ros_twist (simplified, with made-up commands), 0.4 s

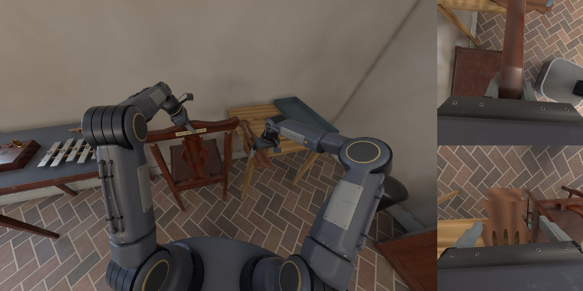R 600 -176 82, 11 3 -99, -36 93 -1, 110. L 600 196 222, 15 -43 -89, -94 -34 0, 32. Base. Camera 54 8 693, 68 7 -73, 11 -99 0

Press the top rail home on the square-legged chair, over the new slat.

right_twist: {linear: {x: 0.027, y: -0.015, z: -0.010}, angular: {x: -0.02, y: -0.12, z: -0.20}}
right_gripper: {position: 0.110}
left_twist: {linear: {x: 0.000, y: 0.001, z: 0.000}, angular: {x: 0.00, y: 0.00, z: 0.00}}
left_gripper: {position: 0.000}
cmd_vel: {linear: {x: 0.000, y: 0.000}, angular: {z: 0.000}}
